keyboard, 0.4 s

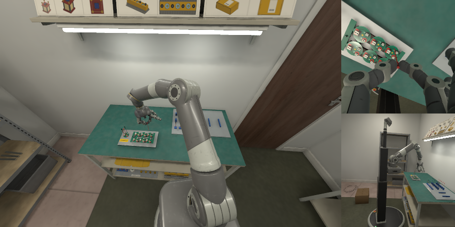R -194 715 597, 10 99 6, 88 -12 47, 0, tips 0 -13 175, 30 95 176, 0 10 178, -30 107 171. Base. Head -7 46. Camera 896, 0 72 70, 100 0 0

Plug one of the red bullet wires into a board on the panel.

> a65 f2 s62 e9
